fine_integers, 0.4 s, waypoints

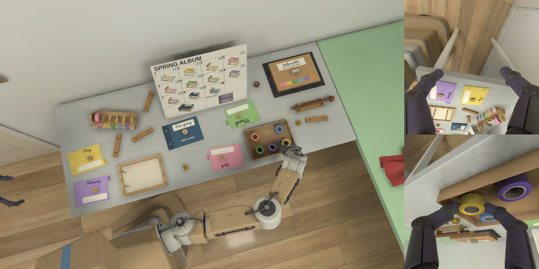R 140 -859 32, 38 -35 -86, 67 74 0, 36, tips 0 -26 146, 0 27 146. L 485 293 127, 3 -23 -97, 100 10 1, 94, tips 0 56 146, 0 -55 147. Base. Camera 95 -374 1264, 21 -12 -97, -46 -89 1
13962,-85895,3241,9474,24486,-2623,3628,0,-2628,14556,0,2660,14626,48494,29291,12700,19885,21926,-2222,9407,0,5557,14611,0,-5510,14660,0,0,0

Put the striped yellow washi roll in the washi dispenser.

13956,-85855,5687,9583,24382,-2473,2147,0,-1315,14165,0,681,14045,48492,29314,12711,19800,21920,-2225,9426,0,5617,14616,0,-5573,14642,0,-2,0
